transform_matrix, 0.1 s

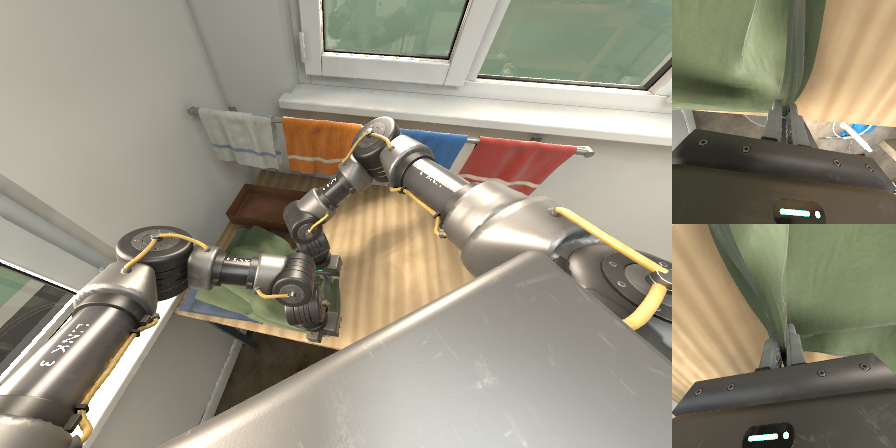R 405 -138 30, -11 -14 -98, 58 79 -18, 8. L 262 -66 31, -10 -14 -98, -58 -79 18, 8. Base. Head -25 53. Camera 118 -31 723, 55 -26 -79, -42 -91 0
right matrix: -0.806 0.583 -0.106 0.405 0.592 0.793 -0.144 -0.138 0.000 -0.179 -0.984 0.030; gripper: 0.008
left matrix: 0.805 -0.583 -0.105 0.262 -0.593 -0.793 -0.142 -0.066 0.000 0.176 -0.984 0.031; gripper: 0.008
base: 0.000 0.000 0.000
head: -0.436 0.918

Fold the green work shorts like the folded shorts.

right matrix: -0.805 0.584 -0.102 0.400 0.593 0.794 -0.135 -0.148 0.002 -0.169 -0.986 0.027; gripper: 0.030
left matrix: 0.805 -0.584 -0.101 0.255 -0.593 -0.794 -0.134 -0.076 -0.002 0.168 -0.986 0.027; gripper: 0.025
